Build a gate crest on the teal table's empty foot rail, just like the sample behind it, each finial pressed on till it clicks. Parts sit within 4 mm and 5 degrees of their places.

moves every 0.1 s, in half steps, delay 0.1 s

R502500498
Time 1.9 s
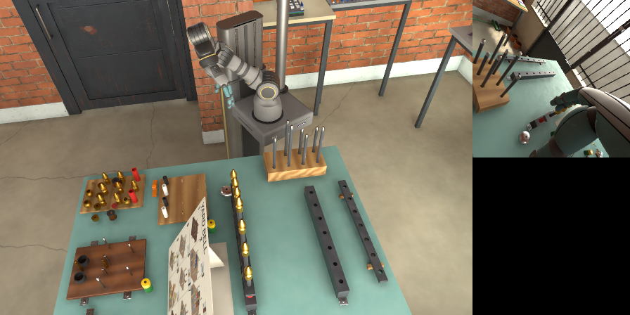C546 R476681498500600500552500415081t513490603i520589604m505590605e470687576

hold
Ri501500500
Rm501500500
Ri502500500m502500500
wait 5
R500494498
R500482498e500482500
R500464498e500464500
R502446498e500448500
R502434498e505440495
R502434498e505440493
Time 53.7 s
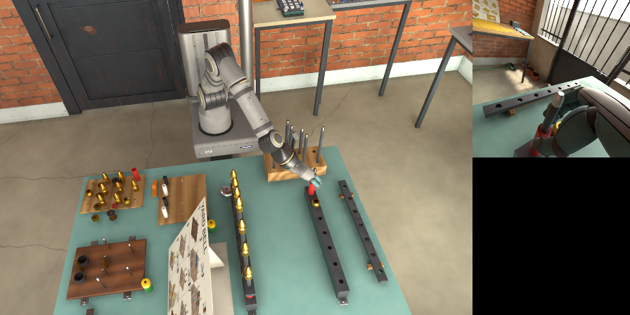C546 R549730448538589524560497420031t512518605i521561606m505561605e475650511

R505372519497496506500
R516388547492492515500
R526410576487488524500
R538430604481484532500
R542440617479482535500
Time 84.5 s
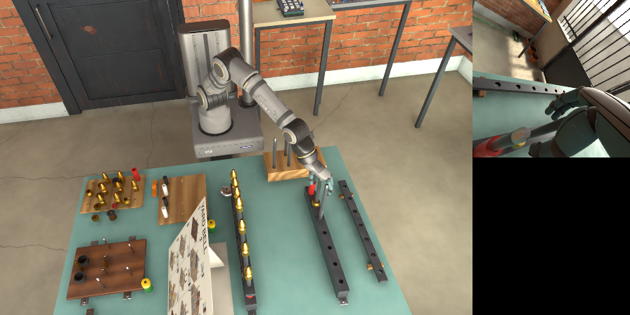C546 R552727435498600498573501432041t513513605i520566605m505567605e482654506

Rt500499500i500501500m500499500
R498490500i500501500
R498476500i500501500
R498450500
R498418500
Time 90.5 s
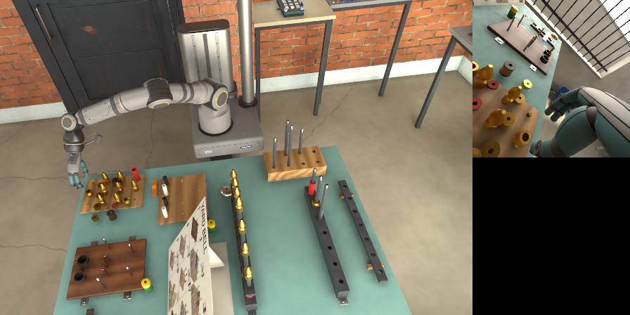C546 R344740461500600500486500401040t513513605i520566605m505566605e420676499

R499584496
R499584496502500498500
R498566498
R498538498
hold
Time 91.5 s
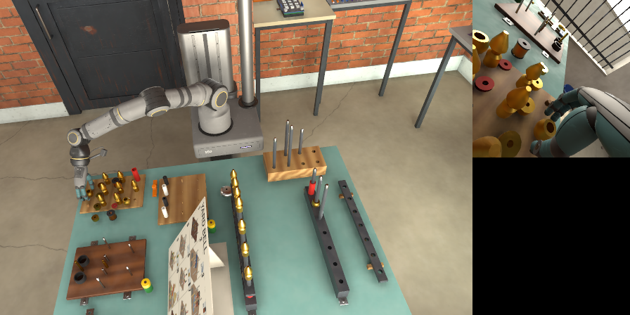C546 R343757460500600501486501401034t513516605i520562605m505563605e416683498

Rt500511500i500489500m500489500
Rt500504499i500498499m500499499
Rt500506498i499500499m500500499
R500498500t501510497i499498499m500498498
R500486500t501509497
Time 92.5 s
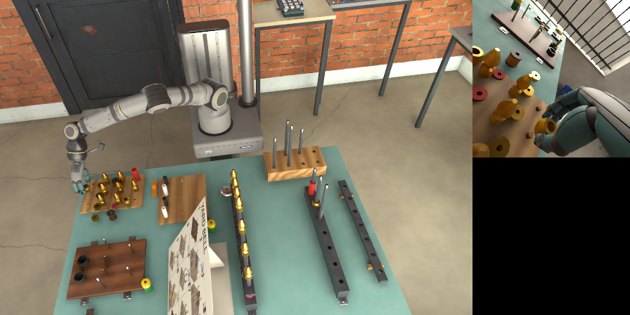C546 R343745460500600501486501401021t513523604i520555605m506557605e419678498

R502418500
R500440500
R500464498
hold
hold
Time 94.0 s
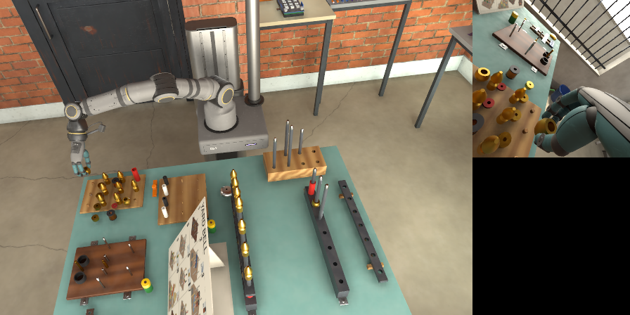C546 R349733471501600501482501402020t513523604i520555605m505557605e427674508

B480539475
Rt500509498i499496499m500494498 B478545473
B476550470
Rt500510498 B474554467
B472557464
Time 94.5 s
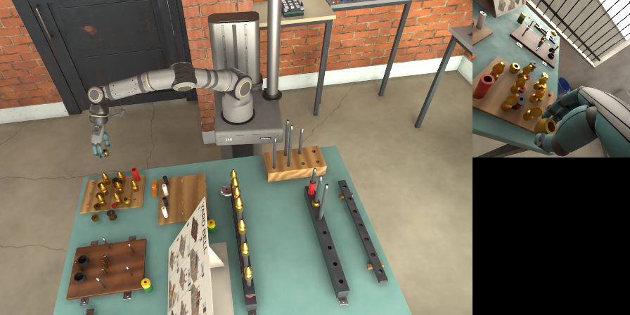C546 R363733496501600501472501404020t513523604i520555605m505556605e444674525

B470560462
B469563461
B468567459
B467569458
B466571456
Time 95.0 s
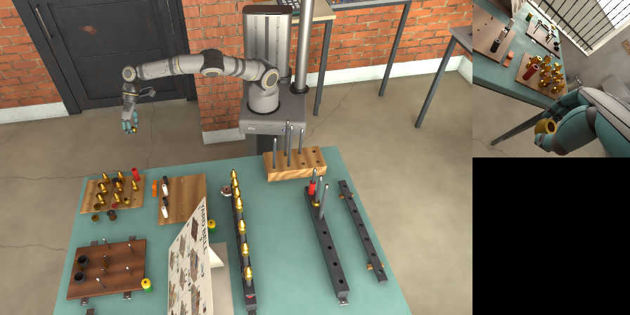C546 R386733528501600501459501409020t513523604i520555605m505556605e470674545

B466572455
B465573455
B465574455
B465574455
B466573454
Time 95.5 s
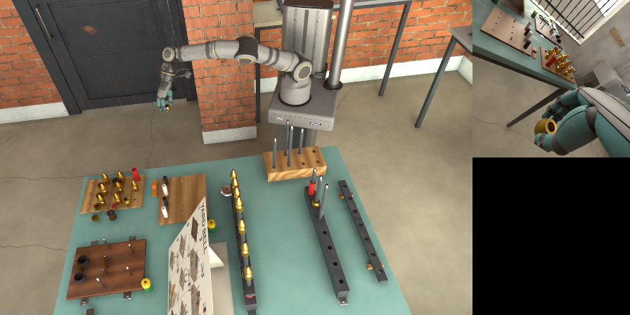C546 R417733560501600500446501416020t513523604i520555605m505556605e503674564

B466572455
B466571456
B467569458
B468566459
B469564460
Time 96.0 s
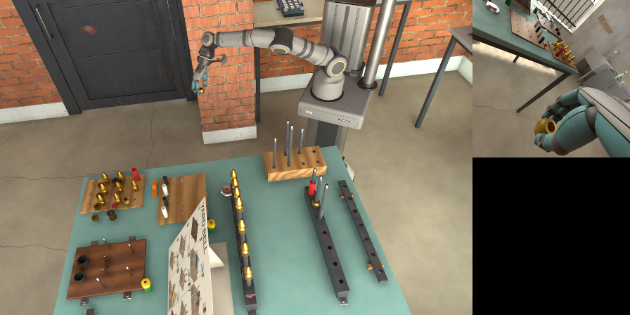C546 R452733586501600500434501425020t513523604i520555605m505556605e537674577

B470561462
B472558464
B474553467
B476549470
B478544473
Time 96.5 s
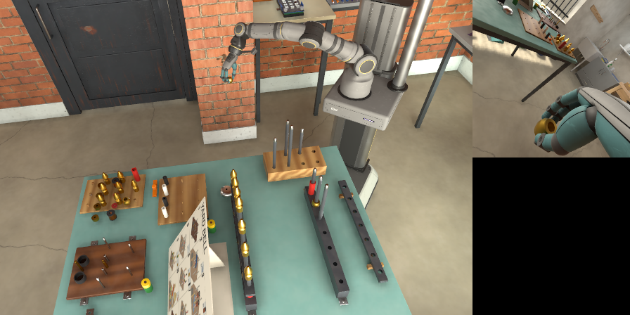C546 R482733603501600500425501434020t513523604i520555605m505556605e566674584

B480540475
B482535478
B485530481
B488525485
B490519488
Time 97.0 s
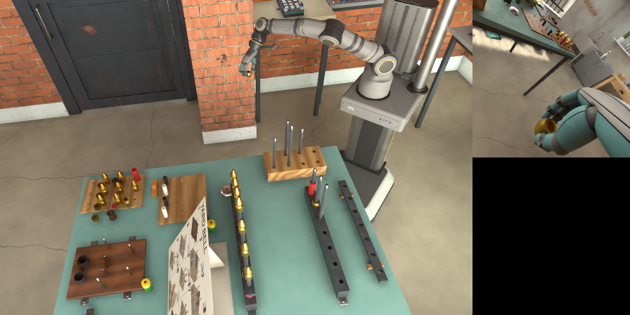C546 R501733611501600500421501439020t513523604i520555605m505556605e584674586

B493513492
B496507495
B500504496
B503507492
B508515484
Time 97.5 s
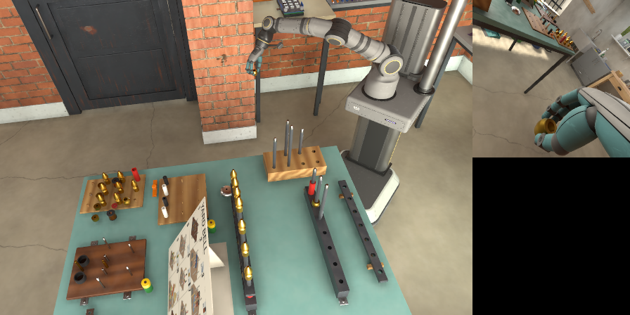C546 R506733613501600500419501441020t513523604i520555605m505556605e588674586

B512524473
B517533463
B521540454
B526547446
B530553439
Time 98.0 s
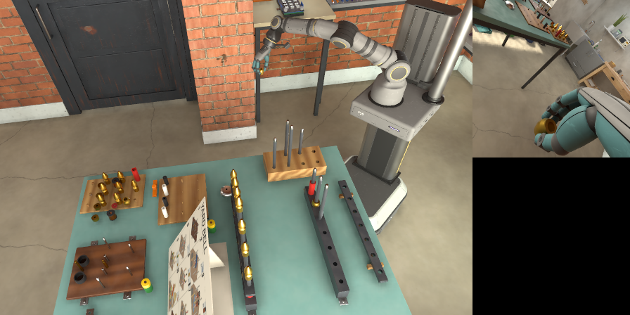C546 R517733615501600500412501452020t512523604i520555605m505556605e594674577

B533558434
B535562429
B536564425
B538566423
B538566423
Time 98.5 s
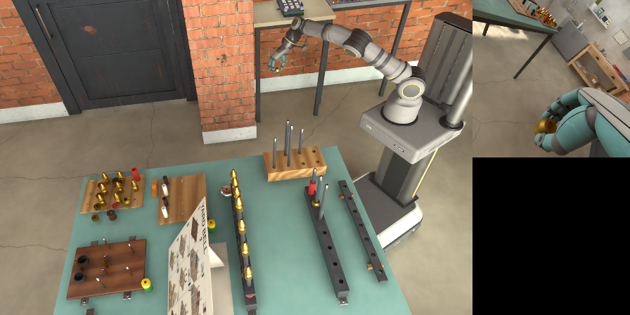C546 R537733615501600500403501475020t512523604i520555605m505556605e603674559

B538566424
B536564426
B535561430
B532556435
B529551441
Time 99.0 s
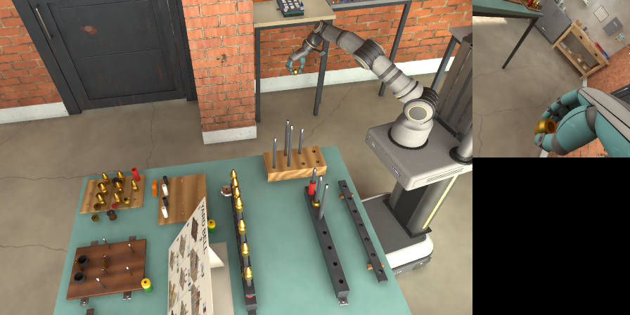C546 R556733609501600500400501500020t512523604i520555605m505556605e607674539

B524545448
B520538456
B516530465
B512522475
B507513485
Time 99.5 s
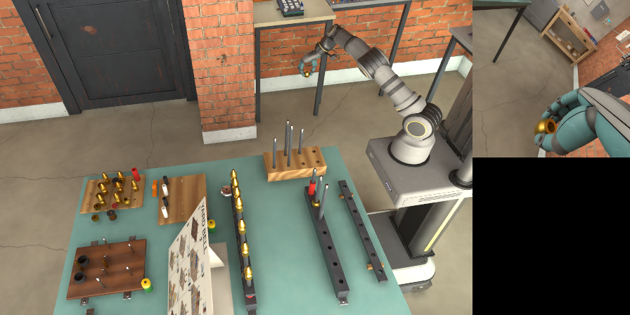C546 R566733604501600500401501514020t512523604i520555605m505556605e607674528

hold
hold
hold
hold
hold
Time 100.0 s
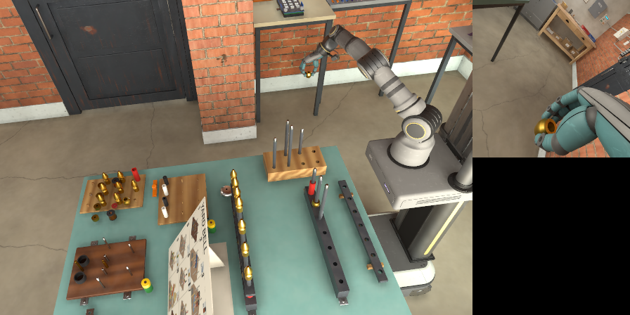C546 R567733604501600500401501515020t512523604i520555605m505556605e607674527

R499498490500498500500
R501496480500496500500
R500490456500492500500
R501488434500486500500
R503482407500480500500
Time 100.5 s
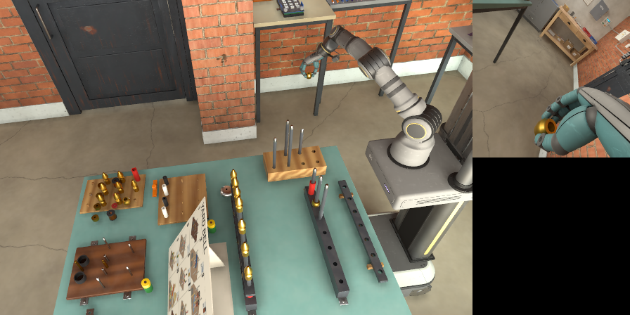C546 R567732598500600500401500511020t512523604i520555605m505556605e606670523

R505480388500476500500
R505476374500472500500
R505474363500472500500e530430413
R505474361498470500500
R505474359498470500500
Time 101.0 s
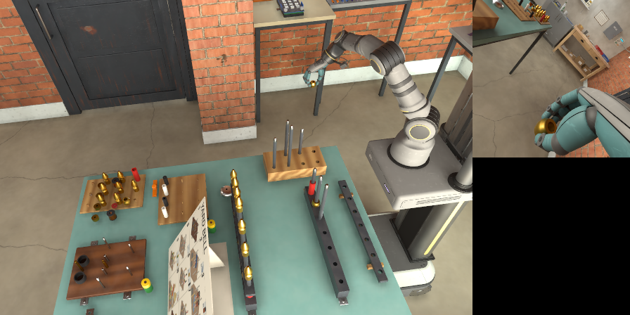C546 R568727573500600501400500493020t512523604i520555605m505556605e611655506

R505474361498470500500
R505474359498470500500
R505474361498470498500
R505474361498470498500
R505474361500470500500
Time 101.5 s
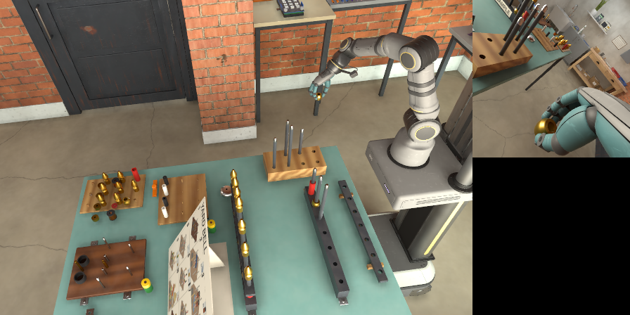C546 R570722544500600500404500472020t512523604i520555605m505556605e630644493

R505474361500470500500
R505472361500470500500
R505472363498470500500
R505472363498470500500
R505474363498470500500
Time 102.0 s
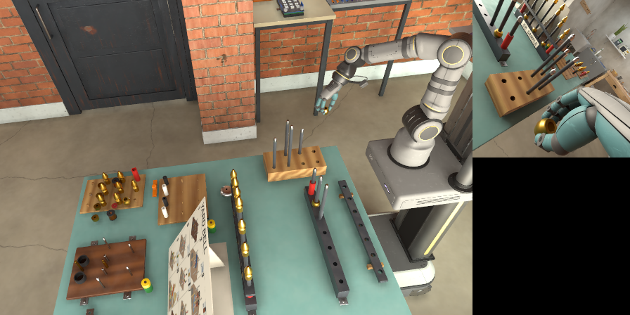C546 R571717515499600500412500452020t512523604i520555605m505556605e655643492

R505474363500470500500
R505476363500470500500
R505474363500470500500
R505474363498470500500
R505474363498470500500
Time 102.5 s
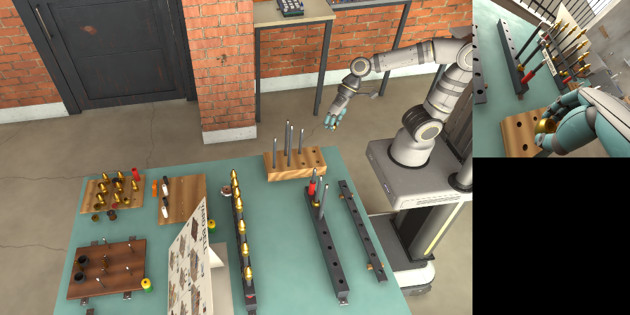C546 R572712486499600501425500434020t512523604i520555605m505556605e664646492

R505476363498470500500
R503478363498472500500
R501484363498472502500
R495494364498472502500
R490506367498470502500
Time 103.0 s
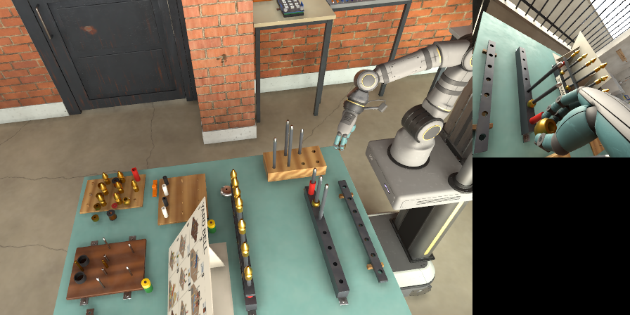C546 R573708458499600501440500420020t512523604i520555605m505557605e662645493

R482520368498472500500
R477532372498472500500
R471542371498472500500
R471546373498472500500
R469548373498472502500
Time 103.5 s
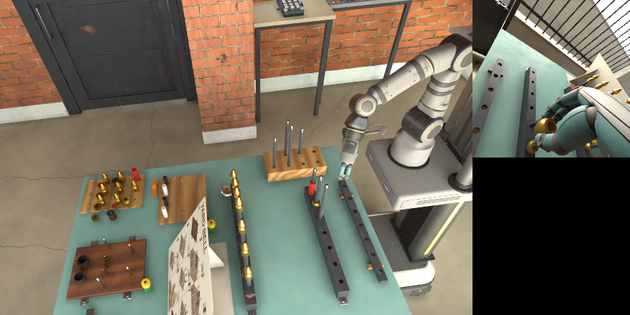C546 R569714430499600500458500409020t512523604i520555605m505556605e645642486

R469548373498472502500
R469550373498472502500
R469550373498474502500
R469550373500474502500
R469550375500474502500
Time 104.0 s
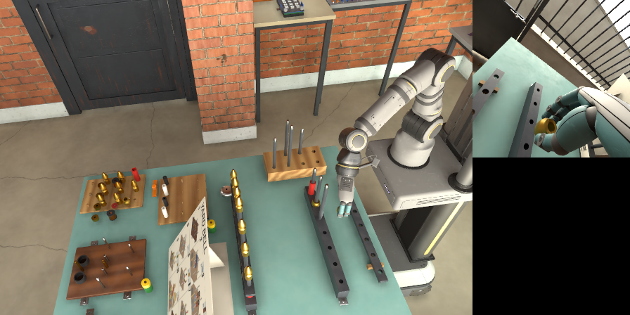C546 R563724404499600500477500403020t512523604i520555605m505556605e626646472

R470554381500474502500
R472562393498476500500
R478576414498480500500
R482588437498486502500
R487582462498492502500
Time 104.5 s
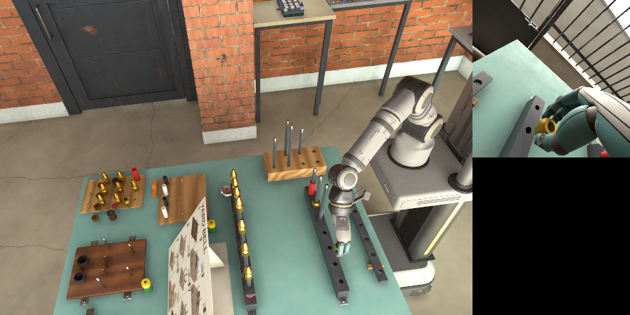C546 R559738382499600500493500400020t512523604i520555605m505556605e610659458

R491562481
R495534493
hold
hold
hold
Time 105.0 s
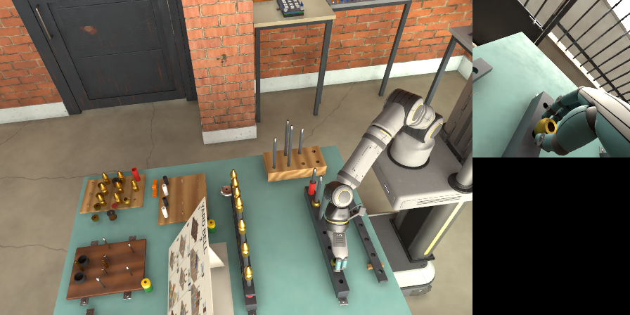C546 R558746379498600499494499400020t512523604i520555605m505556605e607664455

hold
hold
hold
R499498506
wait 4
R501502504500500502500
R503506505501500504500
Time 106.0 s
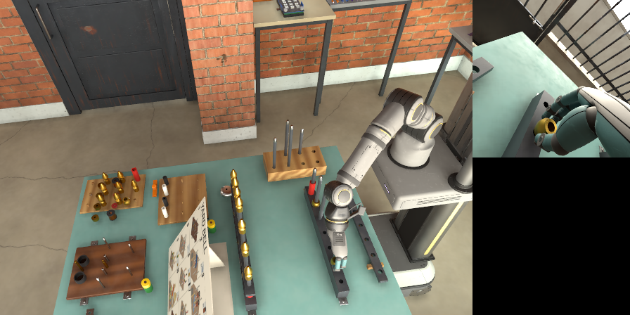C546 R558746380498600499494499400020t512523604i520555605m505556605e607663456

R503508505
R502508502
hold
hold
hold
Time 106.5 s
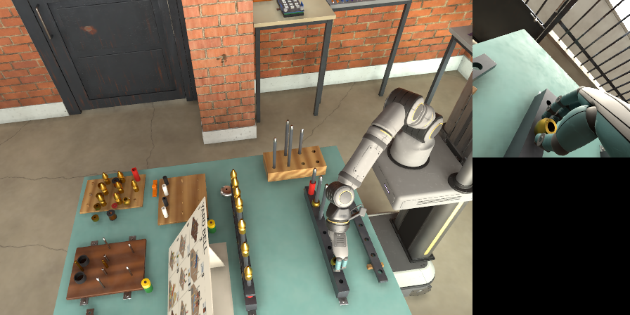C546 R558747380496600500494500400020t512523604i520555605m505556605e607663456

Rt500507498m501495498
Rt500502500i500499500m500498500
Rt500499500i500501500m500501500
Rt500499500i500502500m499502500
R500500502t500499500i500502500m500502500
Rt500498500i500503500m500503500
Rt500495500i500506500m500505500
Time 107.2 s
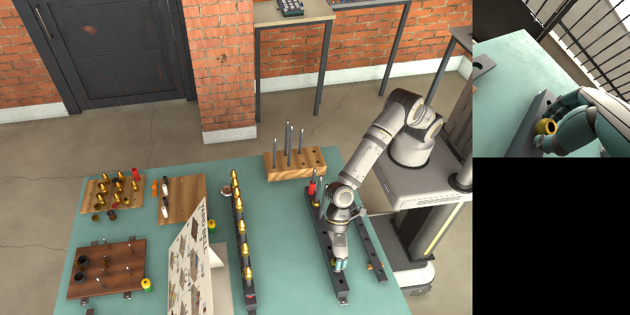C546 R558748380496600500494500400024t512521605i520557605m505559605e607663456

Rm500504500
hold
hold
R500496502
R500484502
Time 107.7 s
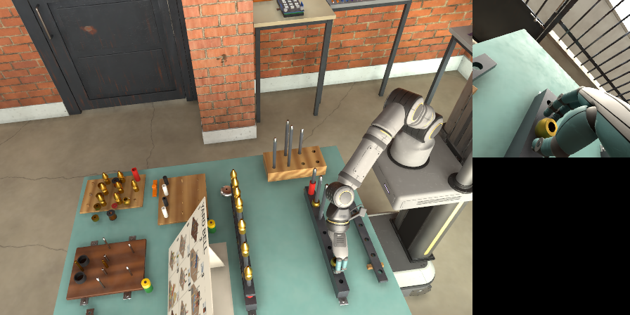C546 R558748380496600500494500400033t512516605i520562605m505563605e607663456

R500466502m501500500
R501440506
R502424512
R508426529500504500500
R514438548500506500500
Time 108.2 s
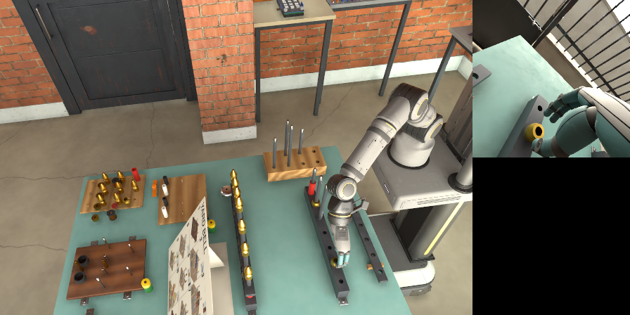C546 R559737381496600500494500400034t512516605i520562605m506563605e611659458

R520446573500510498500
R525448594500512498500
R531444611500516498500
R536442620500518498500
R537440624500518498500
